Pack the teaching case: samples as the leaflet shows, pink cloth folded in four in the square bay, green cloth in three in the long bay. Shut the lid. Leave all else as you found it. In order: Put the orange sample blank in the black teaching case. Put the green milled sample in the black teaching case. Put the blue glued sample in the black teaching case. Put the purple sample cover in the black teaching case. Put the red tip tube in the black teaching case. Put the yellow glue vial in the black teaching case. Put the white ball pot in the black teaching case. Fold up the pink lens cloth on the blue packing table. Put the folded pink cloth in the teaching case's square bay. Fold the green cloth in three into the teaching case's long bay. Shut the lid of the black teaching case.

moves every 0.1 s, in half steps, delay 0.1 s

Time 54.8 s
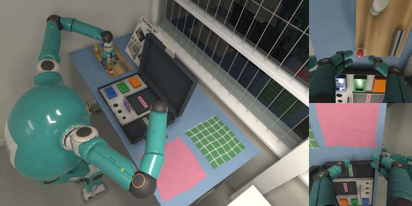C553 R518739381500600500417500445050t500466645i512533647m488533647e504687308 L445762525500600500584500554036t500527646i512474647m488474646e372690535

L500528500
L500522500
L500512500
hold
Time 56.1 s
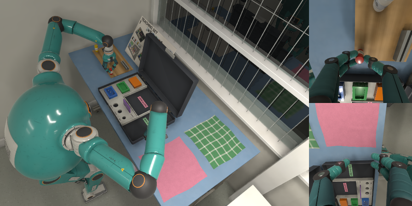C553 R518739381500600500416500445050t500466645i512533647m488533647e504687308 L445769525500600500584500554013t500515646i512486647m488485647e372693535

Lt500491496i500506497m500505498
Lm500506498
Li500507498m500507498
hold
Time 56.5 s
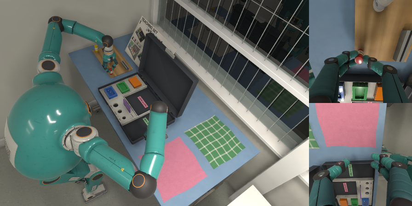C553 R518739381500600500416500445050t500466645i512533647m488533647e504687308 L445769525500600500584500554011t500514645i512487646m488485646e372693535

hold
L500472500
L500442500
L502416496
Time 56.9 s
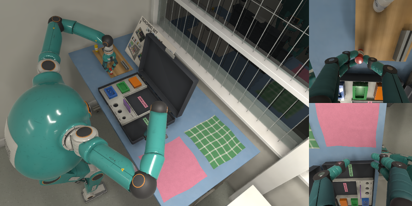C553 R518739381500600500417500445050t500466645i512533647m488533647e504687308 L445765525500600500584500554011t500514645i512487646m488486646e371691535

L503404490
L512418461e513470493
L523444430e534476496
L531472410499500502500
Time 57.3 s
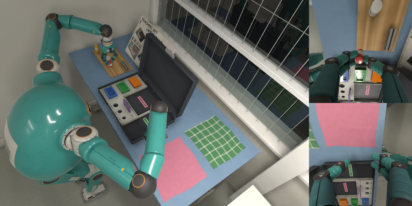C553 R517739381500600500417500445050t500466645i512533647m488533647e504687308 L447747519500600500584500554011t500514645i512487646m488486646e374685533

L535494398497500501500
L535502396
L535502396497500501500
L536502394e587492484
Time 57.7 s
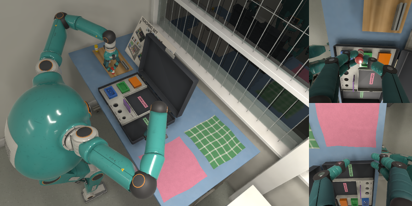C553 R518739381500600500416500445050t500466645i512533647m488533647e504687308 L454745497499600500584501554011t500514645i512487646m488486646e390685533

L536504394497500501500e589486476
L535504396
L533504395496500503500
L533502395
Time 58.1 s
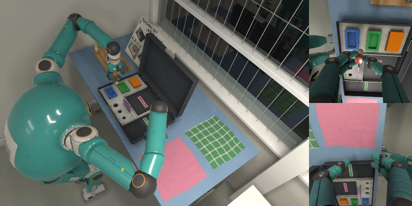C553 R518739381500600500417500445050t500466645i512533647m488533647e504686308 L461745474498600499584502554011t500514645i512487646m488486646e411683526

L535502396
L535502396497500501500e583490441
L535504396
L534512398
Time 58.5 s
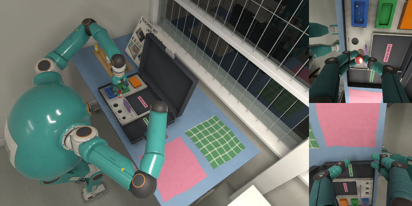C553 R518739381500600500417500445050t500466645i512533647m488533647e504686308 L468746453496600497584504554011t500514645i512487646m488486646e426681516

L530524405497500501500
L523548430
L513568459
L504560484
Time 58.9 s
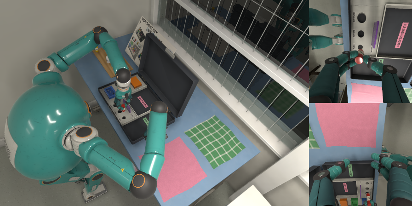C553 R518739381500600500417500445050t500466645i512533647m488533647e504686308 L474754432495600496584506554011t500514645i512487646m488486646e443686500

L502538496
L500518500
hold
hold
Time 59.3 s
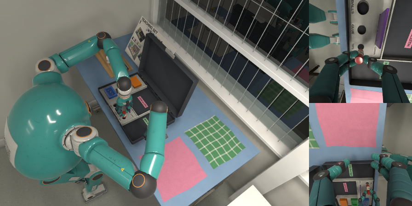C553 R518739381500600500417500445050t500466645i512533647m488533647e504686308 L475761431496600496584506554011t500514645i512487646m488486646e444689500

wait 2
L499502502
L497506505
L496508507
L497508505
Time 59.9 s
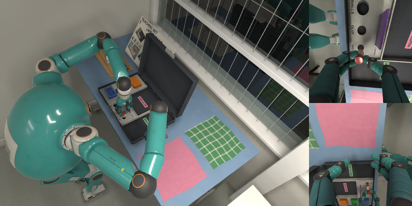C553 R518739381500600500416500445050t500466645i512533647m488533647e504686308 L474762432496600496584506554011t500514645i512487646m488486646e444690501

L497510505
L498510504
L498510504499500502500
L498510504
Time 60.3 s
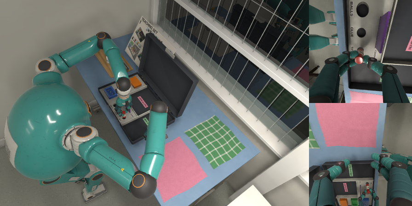C553 R518739381500600500416500445050t500466645i512533647m488533647e504686308 L474764433496600496584506554011t500514645i512487646m488486646e444691502

L499510502
L500510500
L500512500
L500512500
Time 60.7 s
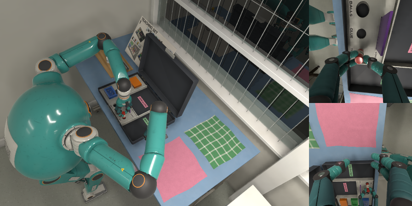C553 R518739381500600500416500445050t500466645i512533647m488533647e504686308 L473766433495600495584507554011t500514645i512487646m488486646e444693502

L500512500
L500512500
L500510500
hold
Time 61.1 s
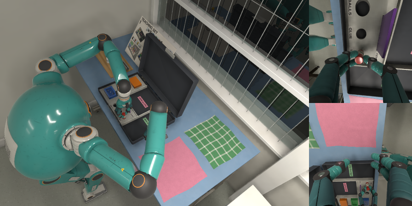C553 R518739381500600500416500445050t500466645i512533647m488533647e504686308 L473769433495600495584507554010t500514645i512487646m488486646e444694502

hold
Lt500496498i500504498m500505498
Lt500499500i500501500m500501500
Lt500501500i500499500m500499500
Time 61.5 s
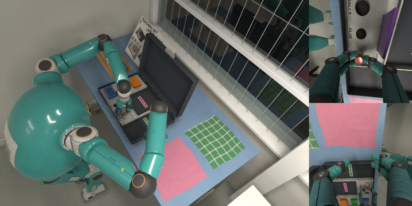C553 R518739381500600500417500445050t500466645i512533647m488533647e504686308 L473769433495600495584507554012t500515645i512487647m488485646e444694502

Lt500502500i500497500m500497500
Lt500503500i500496500m500496500
Lt500505500i500493500m500494500
Lt500506500i500493500m500494500
Lt500505500i500495500m500496500
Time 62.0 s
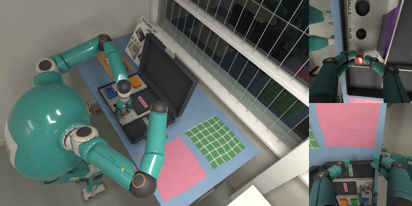C553 R518739381500600500417500445050t500466645i512533647m488533647e504686308 L473769433495600495584507554023t500520645i512481646m488480646e444694502

L500500500
hold
L500492500
L500466500e496476500
L496440507t500506500i500494500m500494500e484456507
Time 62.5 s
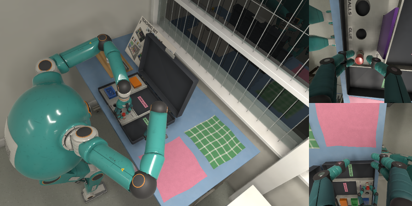C553 R518739381500600500417500445050t500466645i512533647m488533647e504687308 L473768433495600495584507554028t500523645i512478646m488478646e444692502

L488426525500502500500t500507500i500493500
L480430548500504500500
L466462577500506500500i500497500
L460486597501508498500
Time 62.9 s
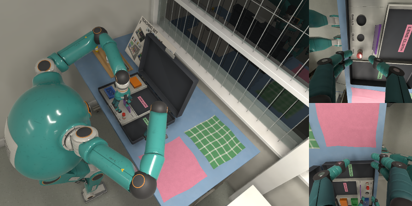C553 R518739381500600500416500445050t500466645i512533647m488533647e504687308 L470753441496600495585506552040t500529645i512472647m488472646e434684511

L457498602502508501500
L457500602502508501500
L457500602502508501500
L457500602503508499500e399502551
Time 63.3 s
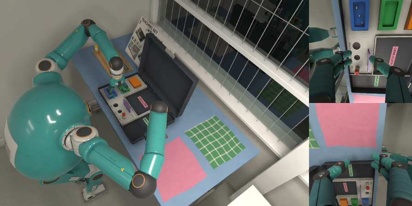C553 R518739381500600500417500445050t500466645i512533647m488533647e504687308 L461753464496600496588505547041t500529645i512472647m488472646e413686526

L457500602501508498500e399500538
L457500602502508501500e398502533
L457500602502508501500e401502523
L457500602503510499500
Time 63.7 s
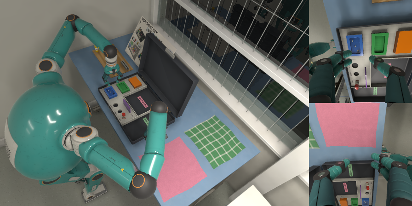C553 R518739381500600500417500445050t500466645i512533647m488533647e504686308 L451753486497600497591504541041t500529645i512472647m488472646e390686533

L456500601503510499500
L456500601502508501500
L458498600502508501500
L458498600501508498500
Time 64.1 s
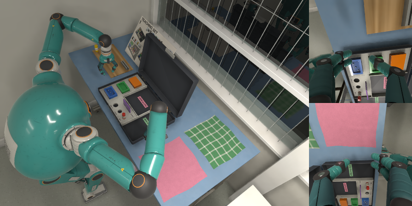C553 R518739381500600500417500445050t500466645i512533647m488533647e504686308 L442753509497600498594503535041t500529645i512472647m488472646e370687534

L457498602501508498500
L457500602503508499500
L456500601502508501500
L456500601502510501500
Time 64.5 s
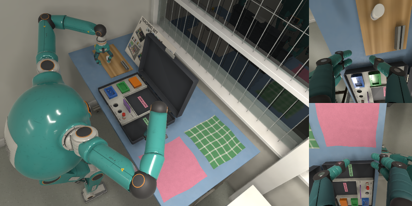C553 R517739381500600500417500445050t500466645i512533647m488533647e504686308 L433752531499600498596502529041t500529645i512472647m488472646e358688531

L457498602503510499500
L458498600503508499500
L457500599503508499500
L456500601503508499500
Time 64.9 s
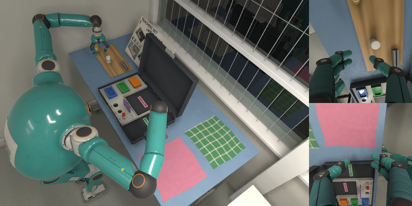C553 R518739381500600500416500445050t500466645i512533647m488533647e504686308 L424752554499600499597501523041t500530645i512472647m488472646e353688530

L457500602501508498500
L460502597500510500500
L461514591502510501500
L467526576503506499500e521506507
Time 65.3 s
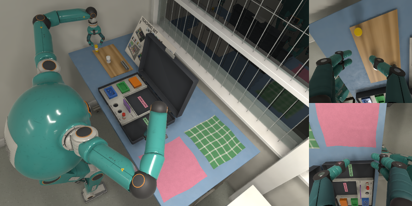C553 R518739381500600500416500445050t500466645i512533647m488533647e504686308 L415752574500600498599500517041t500529645i512471647m488472646e354689531

L482532545503504499500
L496526516
L498518504
hold
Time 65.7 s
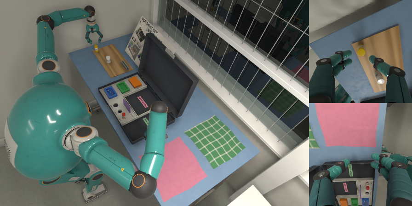C553 R518739381500600500417500445050t500466645i512533647m488533647e504687308 L411759585500600499599500513041t500529645i512471647m488472646e358691532

hold
L504512502502498501500
L507526504
L505532503
